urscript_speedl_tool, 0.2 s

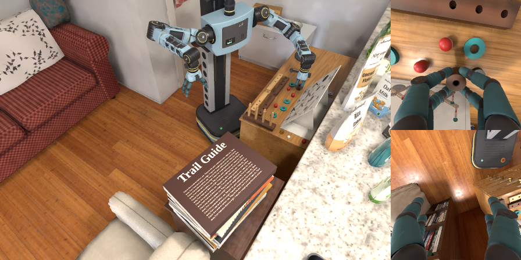R -78 981 1108, 0 100 0, 86 0 51, 112, tips 19 -66 131, 19 66 131, -19 66 131, -19 -66 131. L 629 1248 1374, 0 100 -1, 48 0 88, 9, tips 20 13 129, 19 -13 130, -19 -13 130, -19 12 130. Base. Camera 1972, -6 77 63, 100 8 0

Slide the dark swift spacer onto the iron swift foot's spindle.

speedl(in_tool([0.000, 0.000, 0.000, 0.00, 0.00, 0.00]), a=5) # right
rq_move(0) # right
set_thumb([0.000, 0.000, 0.000]) # right
set_index([0.000, 0.000, 0.000]) # right
set_middle([0.000, 0.000, 0.000]) # right
set_ring([0.000, 0.000, 0.000]) # right
speedl(in_tool([-0.019, 0.036, -0.135, 0.00, 0.00, 0.17]), a=5) # left
rq_move(255) # left
set_thumb([0.000, 0.000, 0.000]) # left
set_index([0.000, 0.000, 0.000]) # left
set_middle([0.000, 0.000, 0.000]) # left
set_ring([0.000, 0.000, 0.000]) # left
set_base([0.000, 0.000, 0.00])
